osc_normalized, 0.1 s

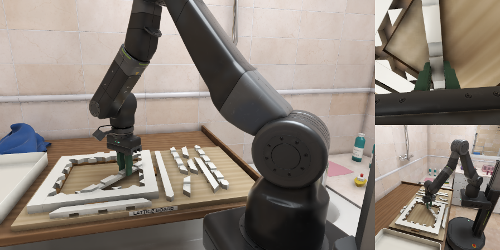R 491 272 848, 0 0 -100, 77 63 0, 21. Base. Camera -267 312 1201, 91 -31 -26, -32 -95 1

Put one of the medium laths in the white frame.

[0.001, 0.000, -0.016, 0.000, 0.000, 0.000, 1.00, 0.000, 0.000, 0.000]
